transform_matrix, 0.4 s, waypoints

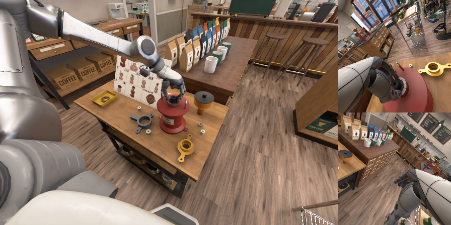R 406 -388 444, 0 0 -100, 100 0 0, 104, tips 9 -10 133, 25 112 135, 7 113 135, -11 113 131. L 541 206 189, 0 0 -100, -45 89 0, 30, tips 15 -27 135, 26 -74 135, 7 -74 135, -11 -43 71. Base. Head 25 45. Camera 127 34 546, 64 29 -71, 42 -91 0
right matrix: -0.001 1.000 -0.002 0.406 1.000 0.001 0.002 -0.388 0.002 -0.002 -1.000 0.444; gripper: 0.104; thumb: 0.009 -0.010 0.133; index: 0.025 0.112 0.135; middle: 0.007 0.113 0.135; ring: -0.011 0.113 0.131
left matrix: -0.891 -0.453 -0.004 0.541 -0.453 0.891 0.004 0.206 0.002 0.005 -1.000 0.189; gripper: 0.030; thumb: 0.015 -0.027 0.135; index: 0.026 -0.074 0.135; middle: 0.007 -0.074 0.135; ring: -0.011 -0.043 0.071
base: 0.000 0.000 0.000
head: 0.433 0.791

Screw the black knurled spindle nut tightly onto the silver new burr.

right matrix: -0.001 1.000 -0.001 0.406 1.000 0.001 0.001 -0.389 0.001 -0.001 -1.000 0.444
left matrix: -0.890 -0.456 0.000 0.541 -0.456 0.890 -0.001 0.206 0.000 -0.001 -1.000 0.190; gripper: 0.024; thumb: 0.016 -0.032 0.135; index: 0.026 -0.071 0.135; middle: 0.007 -0.070 0.135; ring: -0.011 -0.044 0.071
